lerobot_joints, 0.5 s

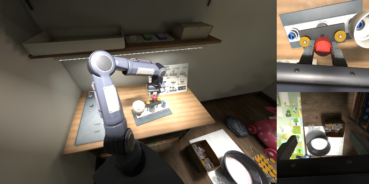R joints -20 -8 -25 102 -24 84 26, 326 -345 342, 0 0 -100, 47 88 0, 110. L joints 35 22 41 100 -34 70 67, 431 266 222, -4 -5 -100, -74 67 0, 32. Torso joints 556. Base. Head 43 47. Camera 30 54 749, 50 46 -73, 68 -73 0
{"right_j1.pos": -20.0, "right_j2.pos": -8.1, "right_j3.pos": -24.7, "right_j4.pos": 101.9, "right_j5.pos": -23.6, "right_j6.pos": 84.5, "right_j7.pos": 25.9, "right_grip.pos": 100, "left_j1.pos": 34.8, "left_j2.pos": 22.1, "left_j3.pos": 41.3, "left_j4.pos": 100.3, "left_j5.pos": -33.5, "left_j6.pos": 70.4, "left_j7.pos": 67.0, "left_grip.pos": 29, "t1.pos": 556.2, "forward.pos": 0.0, "left.pos": 0.0, "turn_left.pos": 0.0, "pan.pos": 42.9, "tilt.pos": 47.2}

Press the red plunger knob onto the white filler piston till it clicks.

{"right_j1.pos": -20.0, "right_j2.pos": -8.2, "right_j3.pos": -24.7, "right_j4.pos": 101.9, "right_j5.pos": -23.6, "right_j6.pos": 84.5, "right_j7.pos": 25.9, "right_grip.pos": 100, "left_j1.pos": 34.8, "left_j2.pos": 23.2, "left_j3.pos": 40.5, "left_j4.pos": 101.4, "left_j5.pos": -34.6, "left_j6.pos": 68.4, "left_j7.pos": 67.5, "left_grip.pos": 12, "t1.pos": 556.2, "forward.pos": 0.0, "left.pos": 0.0, "turn_left.pos": 0.0, "pan.pos": 42.9, "tilt.pos": 47.2}
